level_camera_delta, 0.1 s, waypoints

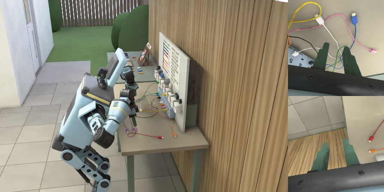R -59 906 1606, 21 98 3, -15 0 99, 30. L -89 988 2263, 15 93 33, -81 -8 58, 30. Base. Camera 1160, 0 41 91, 100 0 0

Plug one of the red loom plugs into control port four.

R500500500500500500500 L504529428506468496500 B499501500
